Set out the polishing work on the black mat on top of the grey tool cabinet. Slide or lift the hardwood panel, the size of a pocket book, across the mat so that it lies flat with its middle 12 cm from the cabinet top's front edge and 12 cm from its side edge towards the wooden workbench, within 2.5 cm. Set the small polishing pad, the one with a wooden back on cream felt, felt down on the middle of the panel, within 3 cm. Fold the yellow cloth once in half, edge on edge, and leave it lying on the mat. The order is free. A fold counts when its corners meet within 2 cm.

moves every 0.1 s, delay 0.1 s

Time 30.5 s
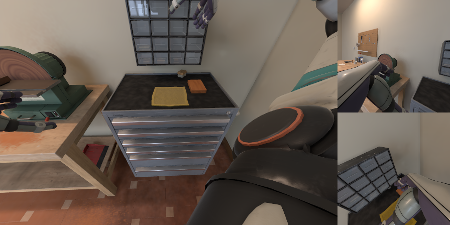C541 R514504368440562550574520564093t515490622i521603619m504605623r487605619l472601598e596504314 L423545295519559578580537453093t515510622i521397619m504395623r487394619l472399598e415597207

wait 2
Ri501500500r500493502l500498501
Ri502500500m501500500r500464501l501481507
Rm502500500r501441485l504457503
Ri502500500m502500500r503437465l509439482
Rr505459461l509450468
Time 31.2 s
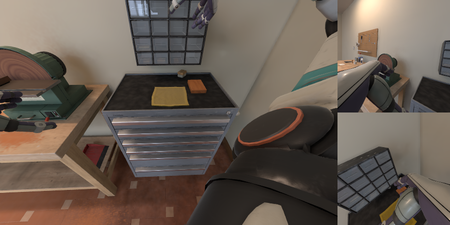C541 R514504368440562550574520564093t515490622i523603619m505605623r487573621l472583605e596504314 L423545295519559578580537453093t515510622i521397619m504395623r487394619l472399598e415597207

Rr503483470
Rr501497490l503491483
Rt500499500i498501500m499503500r500499495l501499497
Rt500497499i498509496m498508498l501500501
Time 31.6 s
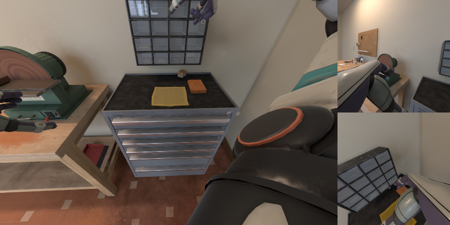C541 R514504368440562550574520564093t515490622i524603619m506605623r491532581l481533574e596504314 L423545295519559578580537453093t515510622i521397619m504395623r487394619l472399598e415597207

Rt500497499m498508498
hold
hold
hold
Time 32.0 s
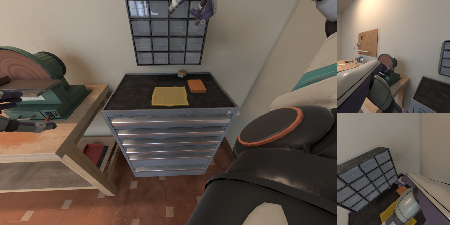C541 R514504368440562550574520564093t515487621i522612616m504613621r491532581l481533574e596504314 L423545295519559578580537453093t515510622i521397619m504395623r487394619l472399598e415597207

hold
hold
hold
hold
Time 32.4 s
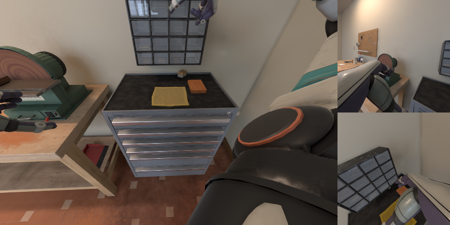C541 R514504368440562550574520564093t515487621i522612615m504613621r491532581l481533574e596504314 L423545295519559578580537453093t515510622i521397619m504395623r487394619l472399598e415597207

hold
hold
R500500499
R499501499499499500500
R496503498497498501500
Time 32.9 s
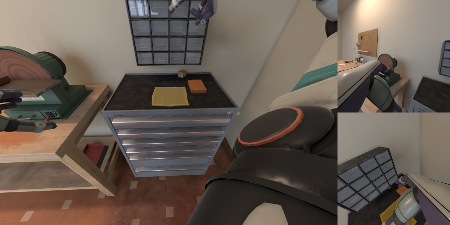C541 R514504368440562550574520564093t515487621i522612615m504613621r491532581l481533574e596504314 L423545295519559578580537453093t515510622i521397619m504395623r487394619l472399598e415597207

R494506497496497502500e500500500
R492508496495496503500
R489510494493494503500e500500500 L500499499
R486512493491493504500e499498499
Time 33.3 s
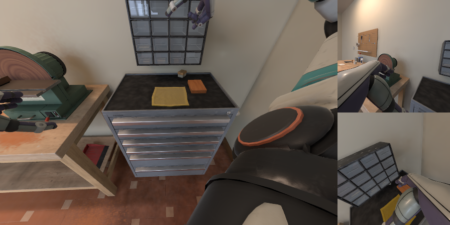C541 R511506367436563544570525566093t515487621i522612615m504613621r491532581l481533574e596505315 L423545295519559578580537453093t515510622i521397619m504395623r487394619l472399598e416597207

R484513491489493505500e499500501
R483513488487492507500e498501502
R481513486486491508500e500501501
R479513484485491510500e499501501
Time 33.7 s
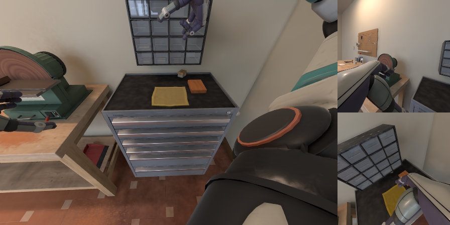C541 R503512362427564525560542568093t515487621i522612615m504613621r491532581l481533574e596504315 L423545295519559578580537453093t515510622i521397619m504395623r487394619l472399598e415597207

R478510482483491511500e499500501
R477507480482491513500e498501502
R476504479481492514500e499502502
R475500478479493516500e498502503
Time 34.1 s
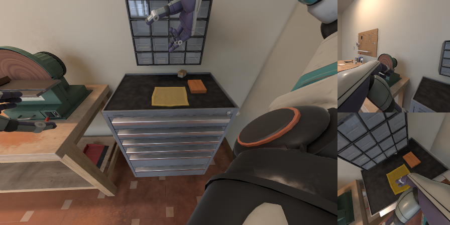C541 R493517353415553500542567561093t515487621i522612615m504613621r491532581l481533574e596504315 L423545295519559578580537453093t515510622i521397619m504395623r487394619l472399598e415597207

R475495479478494518500e499502502
R477489481477495520500e500503502
R478483484476497521500e499502502
R479477490475500522500e499504503
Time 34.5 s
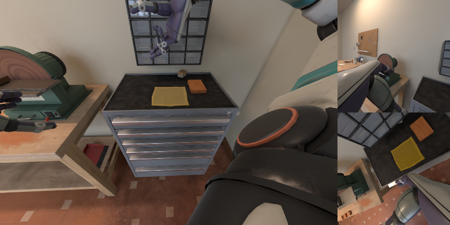C541 R482514343406525478516592537093t515487621i522612615m504613621r491532581l481533574e595505316 L423545295519559578580537453093t515510622i521397619m504395623r487394619l472399598e415597207

R481474496474502522500e499504503
R484469503473504523500e499502502
R489465511472507524500e500504502
R493462519472510524500e501504501
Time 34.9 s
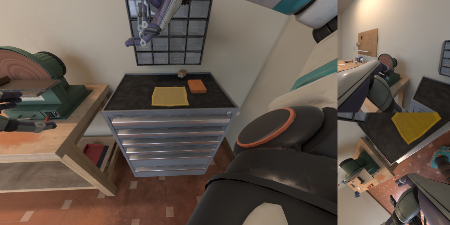C541 R473501341404483479484599498093t515487621i522612615m504613621r491532581l481533574e594505317 L423545295519560578580537453093t515510622i521397619m504395623r487394619l472399598e415597207

R499460526472512524500e502503500
R505459531472514524500e503503498
R512459536472516524500e504503497
R519462541472518523500e505503496
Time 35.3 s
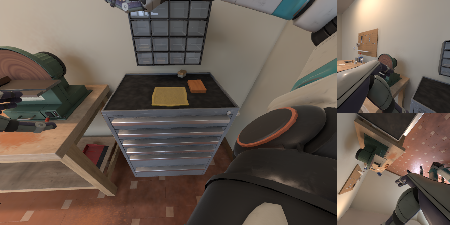C541 R472482353416447512447577465093t515487621i522612615m504613621r491532581l481533574e595506317 L423545295519559578580537453093t515510622i521397619m504395623r487394619l472399598e415597207

R527468543472519521500e507503494
R533476543471519519500e507501493
R533487544470519516500e506500493
R531498544470518514500e504502496
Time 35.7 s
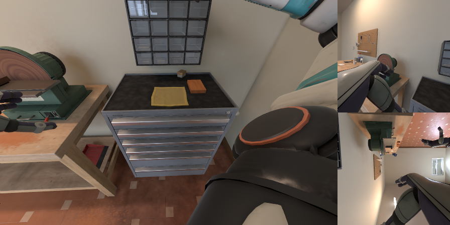C541 R484468374445440558417537459093t515487621i522612615m504613621r491532581l481533574e597507314 L423545295519559578580537453093t515510622i521397619m504395623r487394619l472399598e415597207

R532507540470517513500e504503496 L499500500
R534515534469516510500e505502495
R534521527468514509500e506502494
R531529520468512507500e506502494
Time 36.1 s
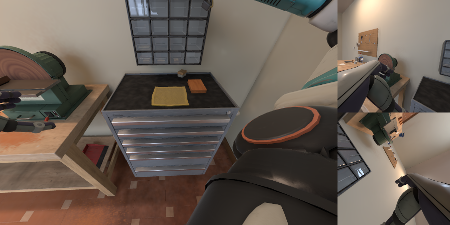C541 R500471394474468591404504473093t515487621i522612615m504613621r491532581l481533574e600507312 L422545294518560578580537453093t515510622i521397619m504395623r487394619l472399598e415597207

R528534514468510505500e506503494
R525535507469508504500e505502494
R521537500470506503500e504502495
R517541497471504501500e504503496
